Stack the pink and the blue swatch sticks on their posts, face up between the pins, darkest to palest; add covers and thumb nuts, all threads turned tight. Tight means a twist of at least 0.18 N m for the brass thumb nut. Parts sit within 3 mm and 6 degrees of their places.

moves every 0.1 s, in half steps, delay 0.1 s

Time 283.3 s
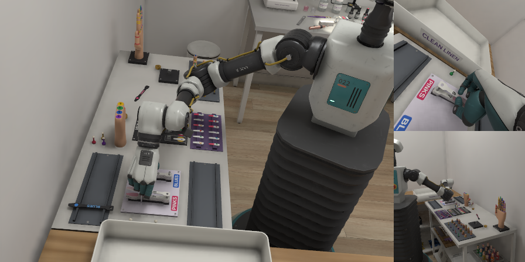C539 R488704428500600500491500400000t518536607i519556607m507545566r490542558l478541553e522665524

R503506501
R502506499
R502504499
hold
R503500501
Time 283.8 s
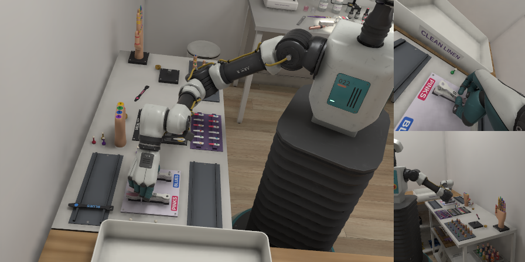C539 R488706429500600500489500401000t518536606i519556608m507545566r490542558l478541553e523667524

hold
hold
R502490499t500502499i501496498
R502484499
R502480499
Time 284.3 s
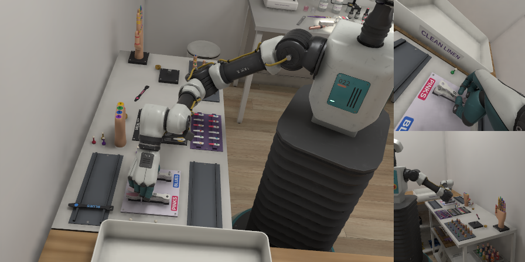C539 R488706429500600500489500401000t518537606i519556608m507545566r490542558l478541553e523667524

R503482501
hold
hold
R502496499
hold
hold
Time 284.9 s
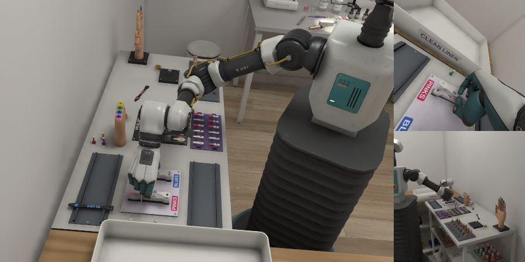C539 R488703429500600500489500401000t518536606i519555608m507545566r490542558l478541553e522665525

R503498501494488501500
R501500502489474500500
R501504502489470500500
R501506502491476500500
R503508501496486500500
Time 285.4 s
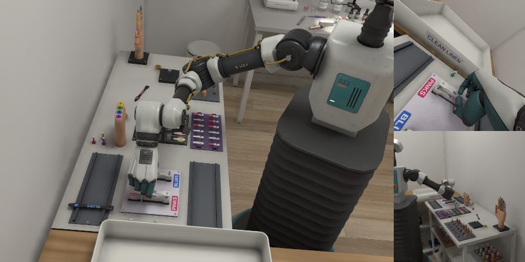C539 R488704429500600495503495400000t518536606i519555608m507545566r490542558l478541553e520661527

R503506501
R504506498
R502506499
hold
hold
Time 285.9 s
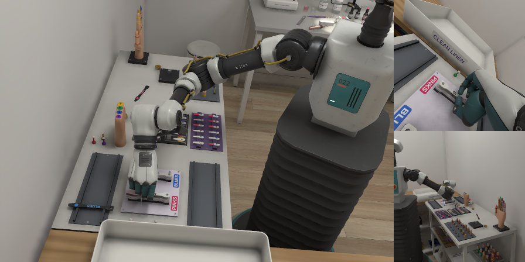C539 R488707428501600493509493401000t518536606i519555608m507545566r490542558l478541553e520662526

hold
R503500501
R503506501t499502499i500497498
R503506501t500501500i500499500
R503502501t500499500i500501500
R502500499t500497500i500503500
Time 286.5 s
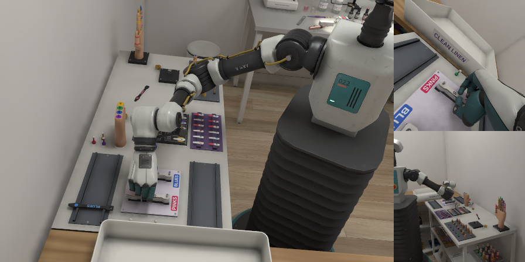C539 R488708429501600493509493401000t518536606i519555608m507545566r490542558l478541553e521663526

Rt500496501i500504500
Rt500498500i499504500m500499502r500500502l500500502
Rm500499505l500500503
Rm500500506
R503484501m499500505r500500502
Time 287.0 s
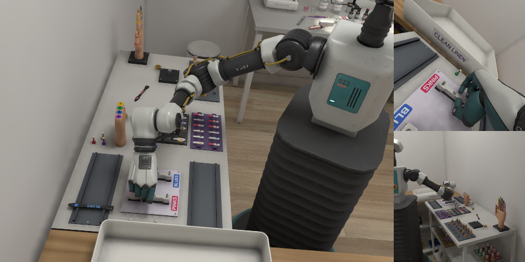C539 R488709428501600493509493401003t518533606i518560608m507544568r490542560l478541555e521664526

R500464500502500499500l500500502
R473454493503502501500m500500502r500500502
R432462480503506501500r500500502
R397480472504508500500r500500502l501500501
R382492468504510500500m500500501r500500502
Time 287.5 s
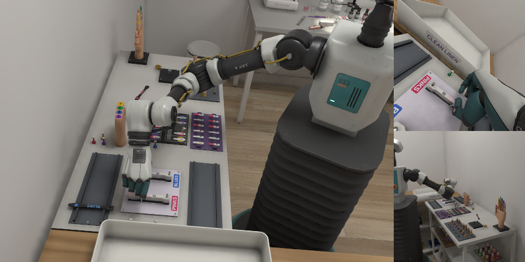C539 R484703428500600494508494400004t518533606i518561608m506543573r490542562l478541557e519663521

R385496469504508500500
R400496473505508502500r500499501l500499501
R415498477503506503500r500499501
R445510485503504503500
R471522494503502503500r500499501
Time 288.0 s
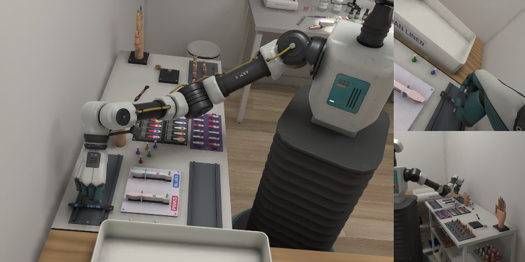C539 R454702419501600498500498400004t518533606i518561608m507543574r490541565l478540559e516663489

R491520500503502503500l501499501
hold
hold
R503496501
hold
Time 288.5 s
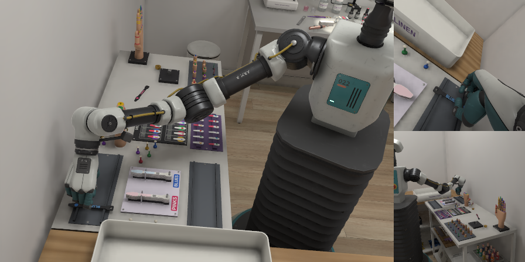C539 R449705419500600500499500400004t518533606i518561608m507543574r490540566l479539560e516661483

hold
R502510504500502500500
R501522506500504500500
R501530506
R502526504
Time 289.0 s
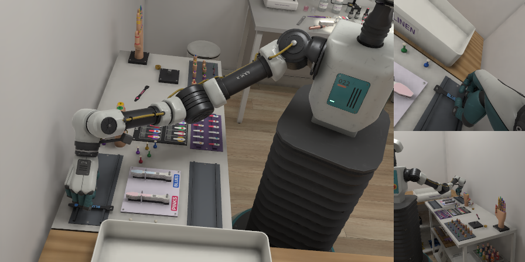C539 R449708419500600500498500400004t518533606i518561608m507543574r490540566l479539560e516662483

R503520501
R503512501
hold
hold
hold
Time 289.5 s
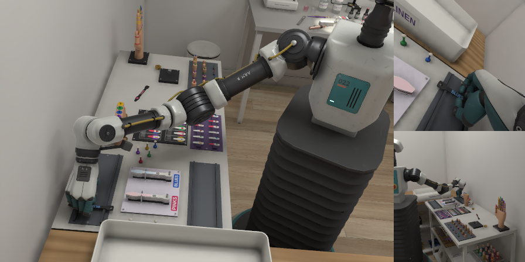C539 R449713419500600500497500400004t518533606i518561608m507543574r490540566l479539560e517662481

Rt500504501i501495500
hold
Rt500504500i501495500
Rt500500499i500495500
Ri500498499m500500499l500500499
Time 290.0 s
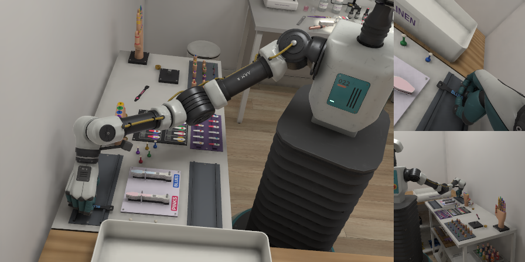C539 R449713419500600500497500400000t518536607i519557609m507543574r490540566l479539560e517662481

Rt500501498i500498497m500500497r500500497l500500498
Rt501503499i501497498l501500497
Rm500500497r500500497
Rm500500497r500500497l501500497
Rt500503499m500500497
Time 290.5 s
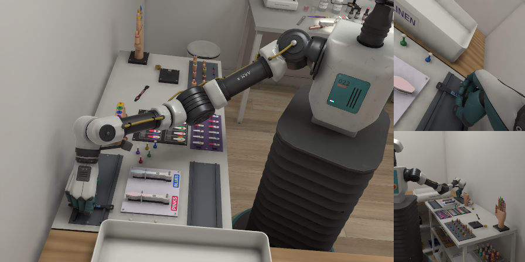C539 R449713419500600500497500400000t518535606i519555608m507544571r490540563l479539557e517662481

Rm500500497r500501498l500501498
hold
hold
Rr500501499l500501499
R505496502
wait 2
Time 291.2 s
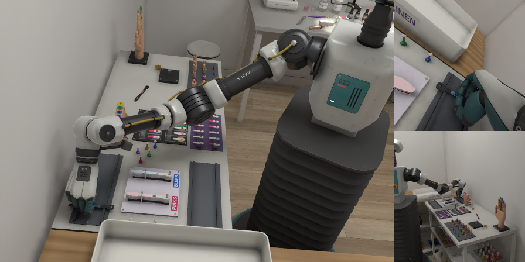C539 R449713419500600500497500400000t518536606i519555608m507544567r490541560l479540554e517662482

hold
R503478503
R508458503
R528438503
R554436502500502500500
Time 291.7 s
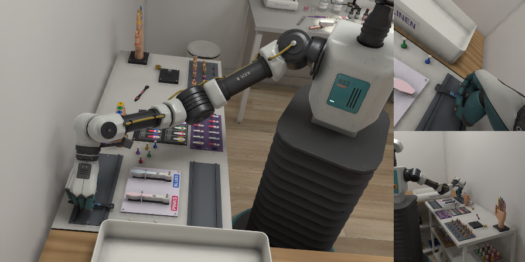C539 R449710419500600500497500400000t517535606i519555608m507544567r490541560l479541554e516662483

R581450505
R601472505500504500500
R616488504
R620492503
R611494502499502498500
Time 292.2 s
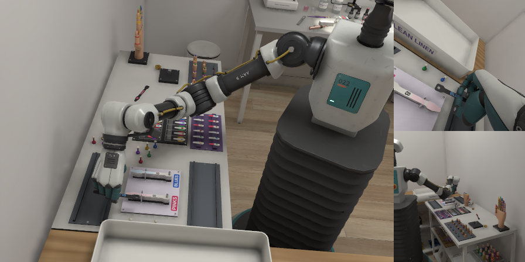C539 R469700420499600500495500400000t517535606i519555608m507544567r490541560l479541554e520670503

R591494503
R561494503
R527496501
R506496499
hold
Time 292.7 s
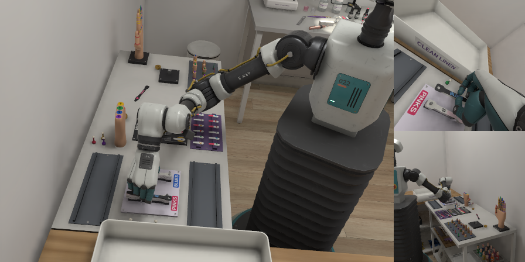C539 R488700421500600500494500400000t517535606i519555608m507544567r490541560l479541554e524673513

hold
hold
hold
B495498500
B486493500
B475486500
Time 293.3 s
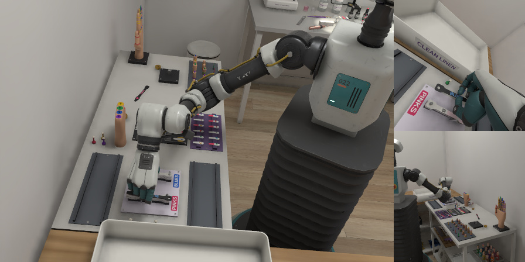C539 R488700421500600500494500400000t517535606i519555608m507544567r490541560l479541554e524673513

B466481500
B461479499
B460479499
B464481499
B472485500
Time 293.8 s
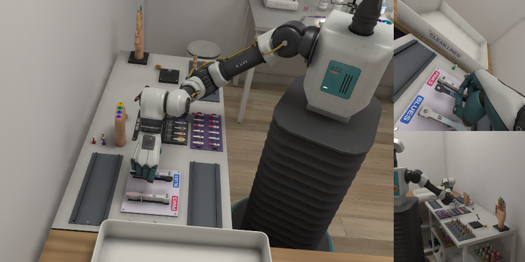C539 R488699442500600500494500400000t517535606i519555608m507544567r490541560l479541554e524672534

B482490500
B493495500
hold
hold
hold
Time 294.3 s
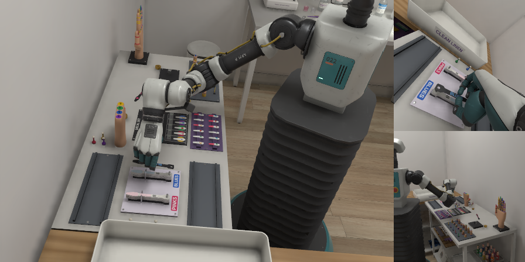C539 R488699451500600500494500400000t517535606i519555608m507544567r490541560l479541554e524673542

hold
hold
hold
hold
hold
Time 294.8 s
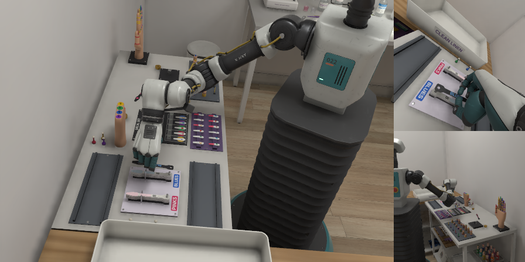C539 R488700451500600500494500400000t517535606i519555608m507544567r490541560l479541554e524673543

hold
hold
R501502502500502500500
R500506504
R500506504500502500500
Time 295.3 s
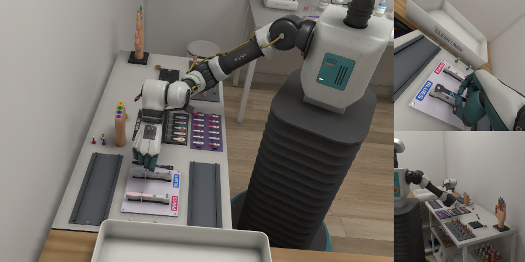C539 R488700451500600500493500400000t517535606i519555608m507544567r490541560l479541554e524673543

hold
hold
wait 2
R500500500499500492500
R499504498498500481500
R497514499499500478500
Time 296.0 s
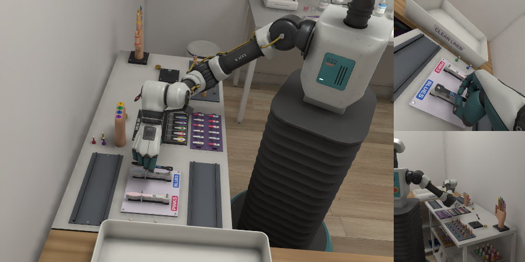C539 R488701451502600500492500400000t517535606i519555608m507544567r490541560l479541554e524673543

R500520500499500483500
R503518501498500490500
R503510501
R503506501
R503506501
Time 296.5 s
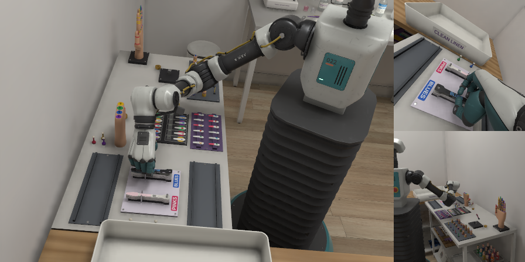C539 R487706451515599498492499400000t517535606i519555608m507544567r490541560l479541554e523672542

hold
hold
hold
R503488501
R503482501
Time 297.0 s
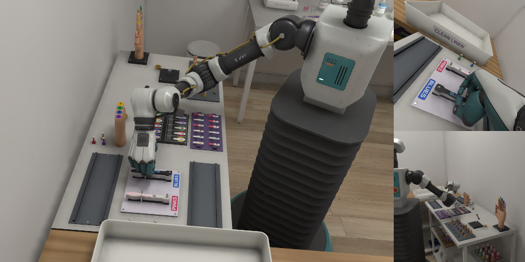C539 R487707451515599498492499400000t517535606i519555608m507544567r490541560l479541554e524673542

R502478499
R502482499
hold
hold
hold
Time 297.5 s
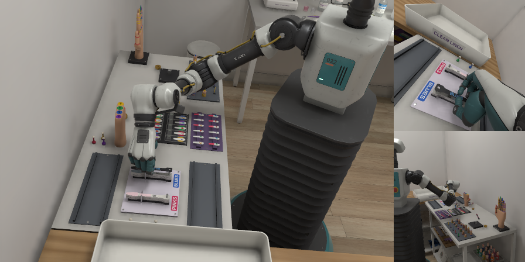C539 R487704451515599498492499400000t517535606i519555608m507544567r490541560l479541554e523671542

R504502500502500499500
R504506500
R503508501
R501506502
R503506501
R503506501
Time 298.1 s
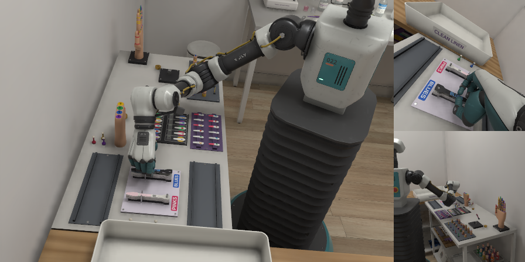C539 R487706451515599499492500400000t517535606i519555608m507544567r490541560l479541554e524673541

hold
hold
hold
R503488501
R503482501
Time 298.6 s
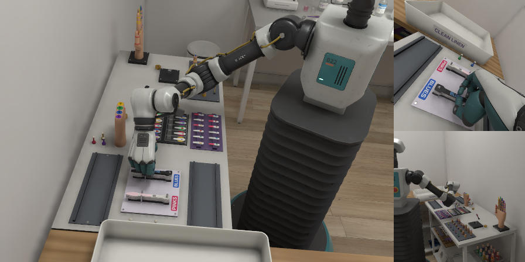C539 R488707451515599499492500400000t517535606i519555608m507544567r490541560l479541554e524673541

R502480499
R502482499
hold
hold
hold
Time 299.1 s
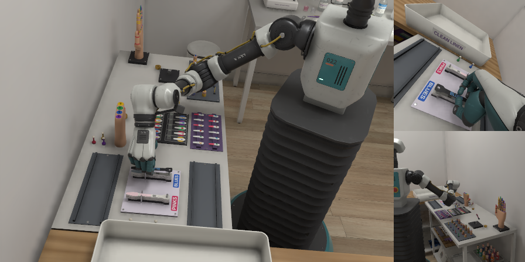C539 R487704451515599499492500400000t517535606i519555608m507544567r490541560l479541554e523672541

R503500501499500498500
R503506501
R503508501499500498500
R503506501
R503504501
R503504501
